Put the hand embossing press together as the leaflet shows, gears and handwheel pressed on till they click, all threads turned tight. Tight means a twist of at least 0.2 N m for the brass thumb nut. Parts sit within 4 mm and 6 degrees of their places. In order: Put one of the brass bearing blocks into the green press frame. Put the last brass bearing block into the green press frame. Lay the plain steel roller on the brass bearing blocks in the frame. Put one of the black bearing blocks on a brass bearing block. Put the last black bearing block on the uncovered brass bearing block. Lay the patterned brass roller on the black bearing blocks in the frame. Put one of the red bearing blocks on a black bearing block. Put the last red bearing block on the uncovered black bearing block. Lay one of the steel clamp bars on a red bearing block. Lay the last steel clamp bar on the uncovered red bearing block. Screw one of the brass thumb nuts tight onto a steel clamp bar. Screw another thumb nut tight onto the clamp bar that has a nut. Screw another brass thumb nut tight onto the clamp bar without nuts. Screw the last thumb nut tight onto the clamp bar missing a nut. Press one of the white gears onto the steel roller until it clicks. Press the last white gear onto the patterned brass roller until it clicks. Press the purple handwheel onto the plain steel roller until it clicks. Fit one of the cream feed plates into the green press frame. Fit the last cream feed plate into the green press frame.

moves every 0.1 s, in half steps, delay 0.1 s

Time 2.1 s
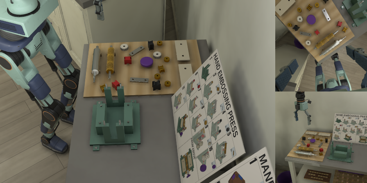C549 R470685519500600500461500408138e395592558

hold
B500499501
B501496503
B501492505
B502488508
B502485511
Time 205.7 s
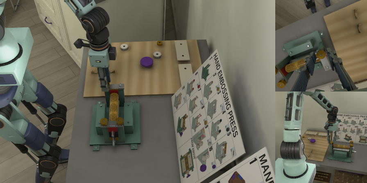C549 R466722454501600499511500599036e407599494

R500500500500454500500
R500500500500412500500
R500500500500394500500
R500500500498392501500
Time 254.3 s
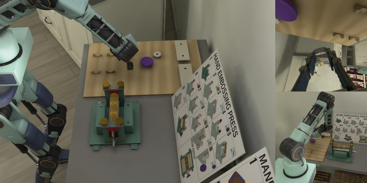C549 R479731518490558581417541461033e428623457

R497458399496466456500
R497458402497466457500
R497460402497466457500
R497458399496466456500
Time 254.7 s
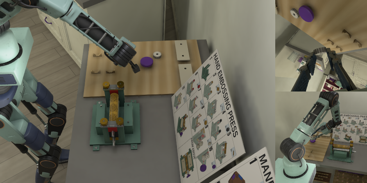C549 R478722496491563577448563442033e419618450

R497458402496466459500
R497460399496464459500
R497466396496464459500
R496474395496464459500
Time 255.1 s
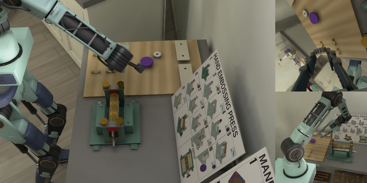C549 R477713474493569572487571431033e411616444

R494484393494462460500
R496492395495462461500
R497496394495460461500
R496500392494460463500
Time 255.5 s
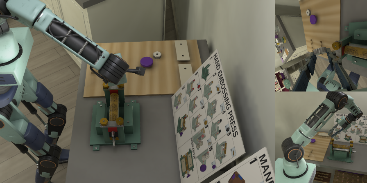C549 R476709450494574567529566431033e408621436

R496500392494460463500
R497500391493460461500
R496502392492460464500
R495502390492458464500
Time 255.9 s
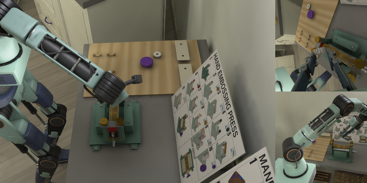C549 R475709426496578562565549442033e407629427

R497504394492458464500
R497512396492458467500
R498542409492456467500
R499574429492456467500
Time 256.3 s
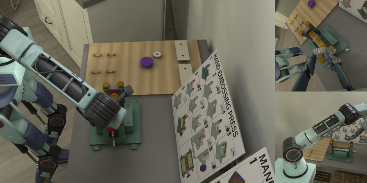C549 R473711403498583556590526465033e410645420

R499592448491456468500
R500596457489458470500
R500590476492470478500
R501582492495482488500
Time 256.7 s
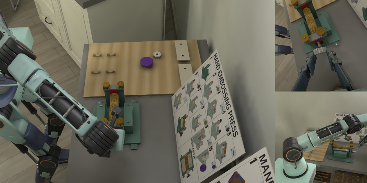C549 R473730392499586551600503495033e411657416

R502562499
R503546500499498498500
R500524500
hold
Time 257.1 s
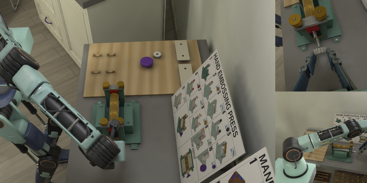C549 R473743391500587550600500501033e411662415

R500498500
hold
hold
R498500504497500500500
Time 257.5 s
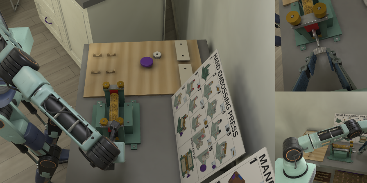C549 R473743391500587550600500501033e411661415

R498502507
R498500507
R498500507
R499500514
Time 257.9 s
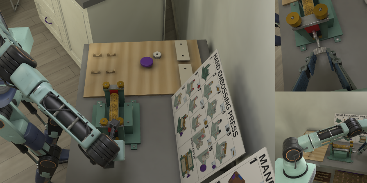C549 R472743393500587549600500501033e410658415

R498500523
R500500524
R500500521
R499500517
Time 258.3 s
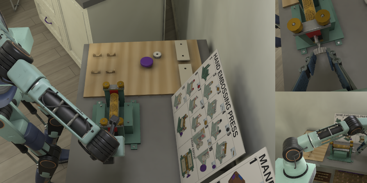C549 R472744397500587549600500501033e408653415

R499498514
R499500514
R501500513
hold
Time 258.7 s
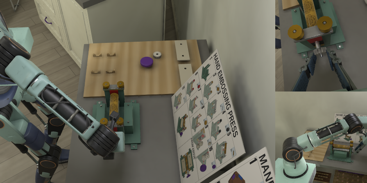C549 R472744400500587549600500501033e407650416

hold
hold
R498500507
R499500514
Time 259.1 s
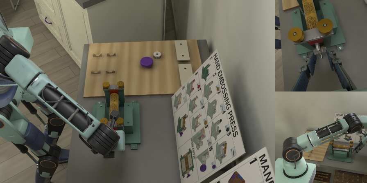C549 R472744401500587549600500501033e407650416

R500500516
R500500516
R499500517
R500500518
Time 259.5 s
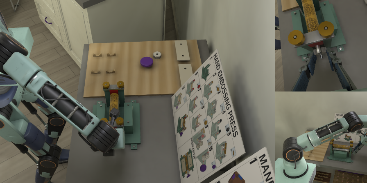C549 R472743402500588548600500500033e406648416

hold
hold
R499500511
R500500503
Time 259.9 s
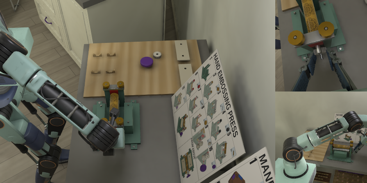C549 R472743402500588547600500500033e407648416

R500500494
R499500487
R499500487500500500500
hold
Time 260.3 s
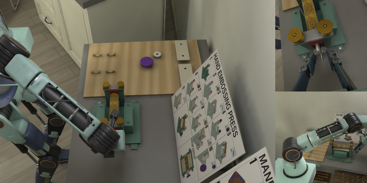C549 R472744401500587549600500500033e407650416

hold
R499500493500500500515
hold
hold
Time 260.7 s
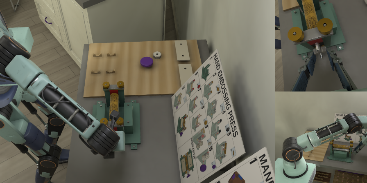C549 R472744400500587549600500500046e407651416

hold
R500486494
R500460479
R502432475499500498500
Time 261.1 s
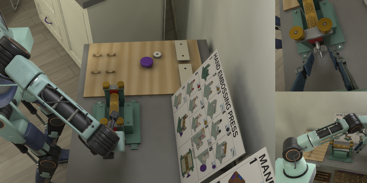C549 R472740398500587549600500500048e408650416

R501410480495500497500
R503404500489496494503
R510408526483492486500
R519430555476490481500e450386543
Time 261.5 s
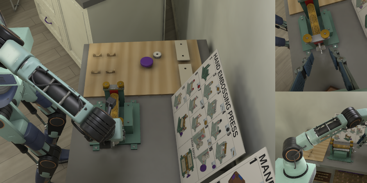C549 R474720398504591541600494503051e403635421

R526464581473490481500
R530490598474490483500
R533498604474490483500
R531500603474490483500
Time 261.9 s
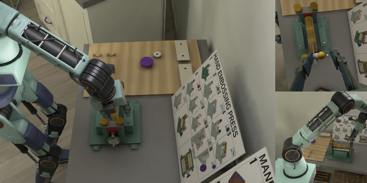C549 R480715417514596523597482513051e396614434

R531500603473490484500
R532502600473490484500
R533502601471488485500
R532502600471488485500
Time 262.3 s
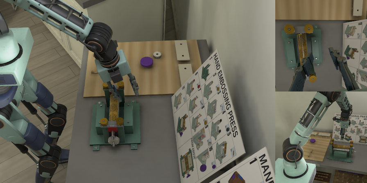C549 R487715440525597503593475526051e396602452

R533504599473490487500
R532508600471490488500
R530514596471490488500
R531520593471490488500e537498585
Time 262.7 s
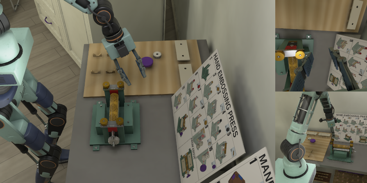C549 R495717461535593485588474539051e402598471

R529524591472492490500
R529528591472492490500
R531530593470492489500
R532530597468492488500
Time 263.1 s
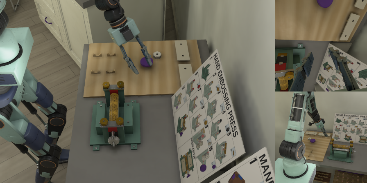C549 R501723481543585468583477550051e412601490

R533532599468490488500
R532532597468492491500
R533532599468492491500
R530532596468492491500
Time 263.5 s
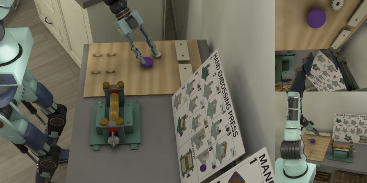C549 R509730503551571452579485560051e423613511

R529534594468492494500
R528536590469494492500
R525540577473496494500
R519540561478496496500
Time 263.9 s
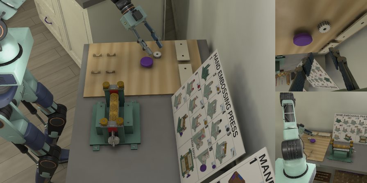C549 R515738522556556439576496565051e430632530

R512536535483496496500
R506530516492496497500
R502518506
R501506502500498500500e505504496
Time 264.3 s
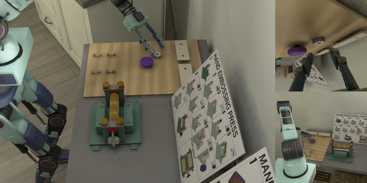C549 R516744527558550435575500567051e432643536

hold
R500500497500500500500
R500502500
R500508503
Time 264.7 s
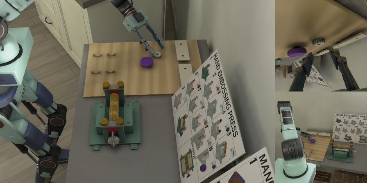C549 R516745527558550436574500567051e433643536

R500518503
R500524503
R500524500
R500520500
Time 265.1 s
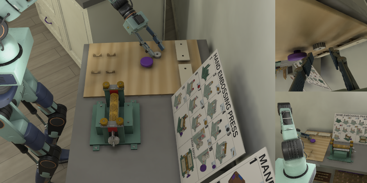C549 R516749528558550435574500567051e434646537

R500514500
R500510500
hold
R500504500
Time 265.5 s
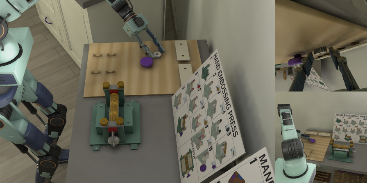C549 R516752528558550436574500567051e434648537

R500502500500500500472
R500500500
hold
hold
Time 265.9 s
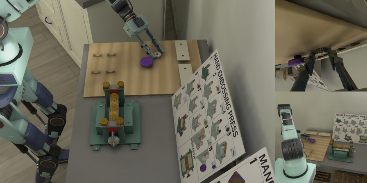C549 R516752528558550436574500567033e434648537

hold
hold
hold
hold
R500470500506502500500
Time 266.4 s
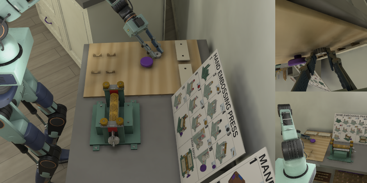C549 R516752528558550436574500567033e434648537

R499438496513502502500
R493420477522504504500
R485420455529504506500
R476436430531506508500
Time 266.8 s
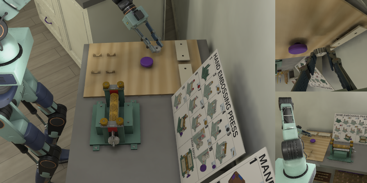C549 R515737523556560443576492565033e430629527

R472450410531508508500
R470462404532508509500
R467464401532508509500
R467464401532508509500
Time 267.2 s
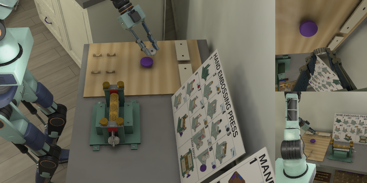C549 R508727503549576457579481558033e420610506

R468464403530508511500
R470464404530508511500
R470466402530510511500
R471466403529510512500
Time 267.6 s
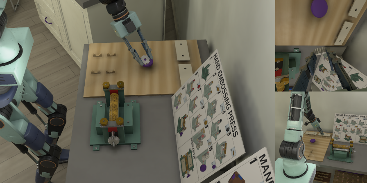C549 R501719481541587473584474547033e408599487

R468466403529510512500
R468468403529510512500
R468472400529508512500
R470478399529508512500
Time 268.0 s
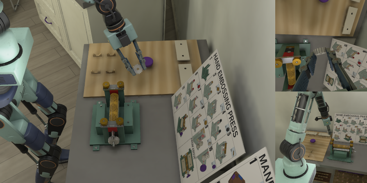C549 R494712460532594490590473535033e399597468

R467486396530510513500e476520409
R466492394529510515500e483530408
R466498394529510515500
R467500396527510516500
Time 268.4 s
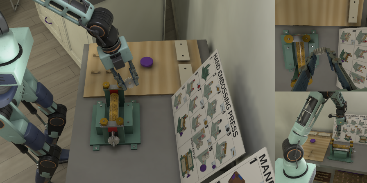C549 R486710437522597510594476523033e394603449

R467500396527510516500
R467500396526510517500
R467502396524510516500
R467506396526510517500
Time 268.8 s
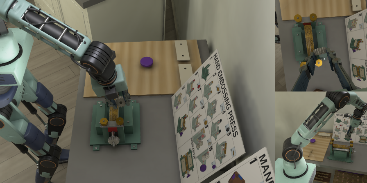C549 R479710414512595529598484511033e396616432

R468518403524510519500
R474548422524510519500
R483578444521510518500
R492588473515506514500
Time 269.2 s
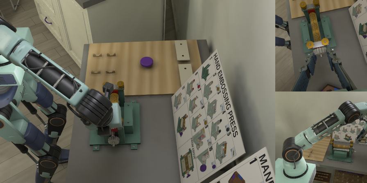C549 R473719396503589546600496502033e405639419

R498582494508502509500
R500564500
R500546500
R500524500
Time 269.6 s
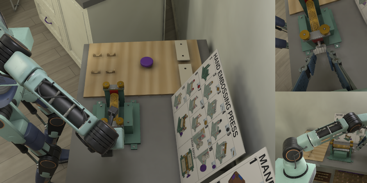C549 R472734396499587550600500501033e408651416

hold
hold
hold
R500500500
R500500503
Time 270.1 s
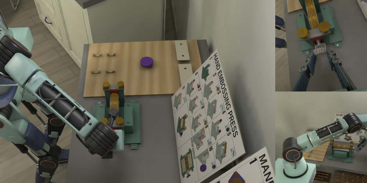C549 R472734395500587549600500501033e408651416

R501500507
R502500509
R502502509
R499502511
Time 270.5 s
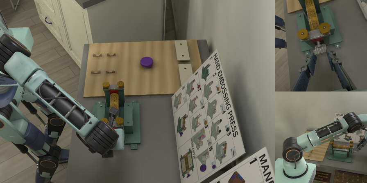C549 R472735397500587549600500501033e408649417

R499500517
R499498517
R500498516
R501500510
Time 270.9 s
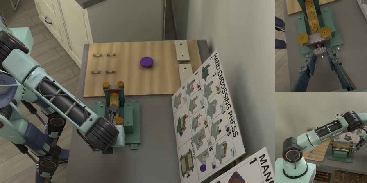C549 R472735400500587549600500501033e407646417

R500500506
hold
hold
R500500506
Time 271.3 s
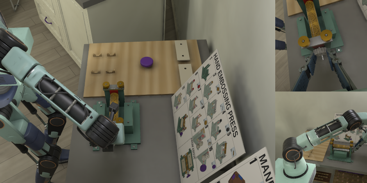C549 R472735401500587549600500501033e407646417

R501500513
R499500514
R500500516
R500500518
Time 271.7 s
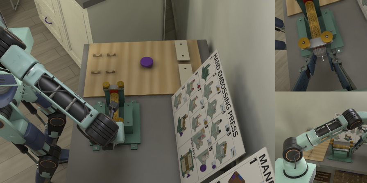C549 R472735402500588548600500501033e406644418

R499500520
hold
hold
R501500513
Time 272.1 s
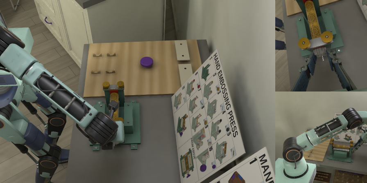C549 R472735402500588548600499500033e405643418

R500500506
R499500496
R501500489
R499500487
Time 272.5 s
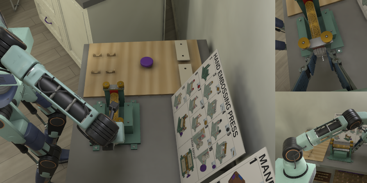C549 R473735402500587549600500501033e407646418

hold
hold
R499500496500500500516
hold
hold
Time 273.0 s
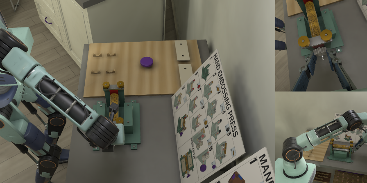C549 R472735401500587550600500500037e407646417

hold
hold
hold
R501486492
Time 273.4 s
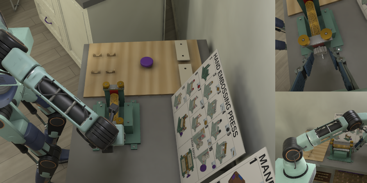C549 R472735401500587550600500500049e407646417

R502460477
R502432475
R501410483
R505414509492498497525
